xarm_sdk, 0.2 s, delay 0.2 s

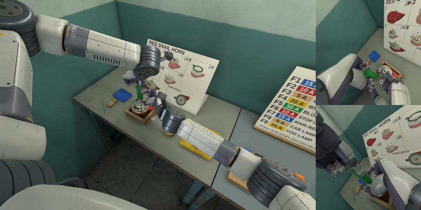R 532 300 165, -2 95 -31, 100 2 0, 23, tips 15 21 124, 15 73 125, 7 44 74, -10 40 66, -22 39 59. L 535 306 206, 0 0 -100, -46 -89 0, 11, tips 16 -28 124, 16 -64 125, 6 -45 63, -10 -42 56, -22 -41 51. Base. Head 24 48. Camera 122 32 645, 61 27 -74, 41 -91 0
right.set_servo_cartesian([532.4, 300.3, 164.7, -179.5, -72.1, 90.8])
right.set_gripper_position(201)
right.move_thumb(15.0, 20.5, 124.1)
right.move_index(15.3, 72.8, 125.0)
right.move_middle(6.6, 43.7, 73.6)
right.move_ring(-9.5, 39.9, 66.0)
right.move_little(-21.6, 39.3, 59.4)
left.set_servo_cartesian([535.2, 305.6, 206.4, -179.9, 0.2, -27.2])
left.set_gripper_position(98)
left.move_thumb(15.5, -28.3, 124.2)
left.move_index(15.6, -64.1, 125.2)
left.move_middle(6.4, -44.6, 63.3)
left.move_ring(-10.3, -41.7, 56.3)
left.move_little(-21.6, -40.8, 51.4)
base.move(0.0, 0.0, 0.0)
head.move(24.1, 48.0)

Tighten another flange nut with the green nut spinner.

right.set_servo_cartesian([532.7, 300.6, 164.5, -179.4, -72.0, 90.7])
right.set_gripper_position(196)
right.move_thumb(15.2, 19.9, 124.1)
right.move_middle(6.6, 43.6, 73.4)
right.move_ring(-9.5, 40.0, 66.0)
right.move_little(-21.5, 39.3, 59.5)
left.set_servo_cartesian([534.8, 304.1, 206.3, -180.0, 0.4, -77.1])
left.set_gripper_position(0)
left.move_thumb(16.3, -41.8, 120.1)
left.move_index(17.4, -51.3, 121.4)
left.move_middle(6.4, -45.5, 62.4)
left.move_ring(-10.2, -43.6, 55.5)
left.move_little(-21.5, -41.8, 50.5)
head.move(23.9, 48.0)
